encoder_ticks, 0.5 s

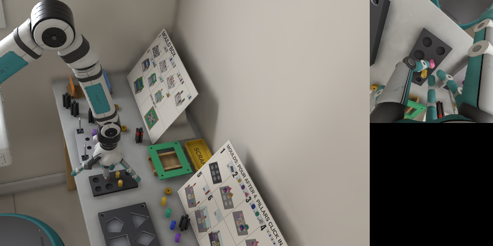R joints 7 41 123 0 16 -76, 468 -51 57, 0 0 -100, 36 93 0, 25, tips 0 -21 146, 113 -36 129, 12 17 146, -12 17 147, -113 -36 129. Torso joints 780. Base. Camera 204 -952 1335, 36 60 -72, 92 -36 15
2129,2517,3445,2045,2231,1188,25,0,-21,146,113,-36,129,12,17,146,-12,17,147,-113,-36,129,780,0,0,2048

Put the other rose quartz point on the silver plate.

2128,2560,3433,2048,2197,1184,25,0,-21,146,113,-36,130,12,16,146,-12,17,147,-113,-36,129,780,0,0,2048
